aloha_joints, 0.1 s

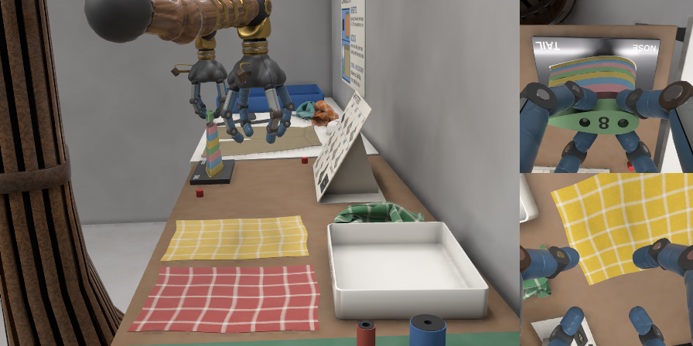R joints 93 55 -118 130 46 -94 -56, 420 -331 259, 0 0 -100, -17 99 0, 85, tips 0 -52 179, 51 0 179, 0 52 179, -52 0 179. L joints 78 68 -124 119 53 -74 -10, 462 337 210, 0 0 -100, -45 89 0, 38, tips 0 28 178, 28 1 178, -1 -29 178, -30 -1 179. Torso joints 639. Base. Camera 3 -1629 522, 29 92 -26, 95 -31 -4
[1.356, 1.193, -2.164, 2.082, 0.930, -1.293, -0.171, 0.19, 0.000, 0.028, 0.178, 0.028, 0.001, 0.178, -0.001, -0.029, 0.178, -0.030, -0.001, 0.179, 1.621, 0.960, -2.066, 2.262, 0.800, -1.634, -0.969, 0.43, 0.000, -0.052, 0.179, 0.051, 0.000, 0.179, 0.000, 0.052, 0.179, -0.052, 0.000, 0.179, 0.639, 0.000, 0.000, 0.000]

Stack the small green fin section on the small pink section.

[1.356, 1.187, -2.170, 2.072, 0.922, -1.286, -0.173, 0.11, -0.002, 0.015, 0.171, 0.012, -0.010, 0.170, 0.010, -0.012, 0.169, -0.010, 0.010, 0.169, 1.621, 0.960, -2.066, 2.262, 0.800, -1.634, -0.969, 0.43, 0.000, -0.052, 0.179, 0.052, 0.000, 0.179, 0.000, 0.052, 0.179, -0.052, 0.001, 0.179, 0.639, 0.000, 0.000, 0.000]
